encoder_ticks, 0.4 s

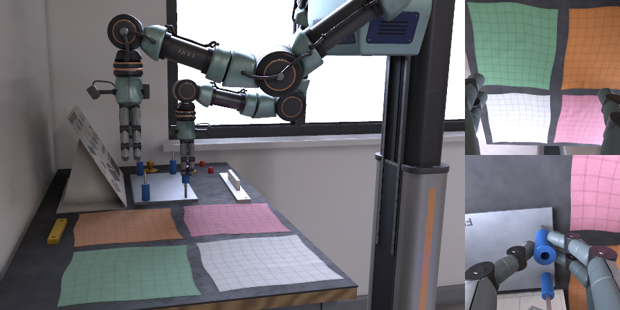R joints 6 10 97 12 -102 -89, 451 -287 99, 1 3 -100, 0 100 3, 13, tips 0 -15 145, 12 14 147, -12 16 146. L joints 44 -16 64 -13 -109 98, 613 99 242, 0 0 -100, 0 -100 0, 126, tips 0 75 145, 12 -74 147, -12 -74 147. Torso joints 856. Base. Camera 619 1135 426, -21 -96 -19, -98 21 1
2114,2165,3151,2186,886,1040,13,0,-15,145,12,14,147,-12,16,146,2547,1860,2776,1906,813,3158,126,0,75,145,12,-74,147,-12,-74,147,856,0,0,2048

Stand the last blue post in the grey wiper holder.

2111,2162,3133,2181,907,1036,0,0,0,138,12,1,142,-12,3,142,2547,1860,2776,1905,812,3158,126,0,75,145,12,-74,147,-12,-74,147,856,0,0,2048
